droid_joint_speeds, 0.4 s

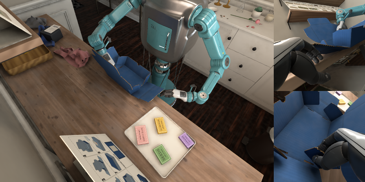R joints 60 24 -51 86 74 -85 -31, 490 -91 847, -18 -13 -98, 17 97 -16, 0, tips 17 41 122, 21 53 124, 4 53 123. L joints -16 34 12 96 130 -58 -83, 372 279 798, 31 -71 -63, -63 34 -70, 40, tips 15 -19 125, 21 -74 125, 4 -74 125. Torso joints 268. Base. Camera 910 531 1575, -45 -41 -80, -70 71 3

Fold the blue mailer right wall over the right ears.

[-0.03, 0.01, 0.00, 0.03, -0.01, 0.02, 0.00, 1.00, 0.000, 0.000, 0.000, 0.000, 0.000, 0.000, 0.000, 0.000, 0.000, 0.44, 0.53, -0.32, 0.20, -0.10, -0.13, 0.48, 0.59, 0.000, 0.000, 0.000, 0.000, 0.000, 0.000, 0.000, 0.000, 0.000, 0.001, 0.000, 0.000, 0.000]
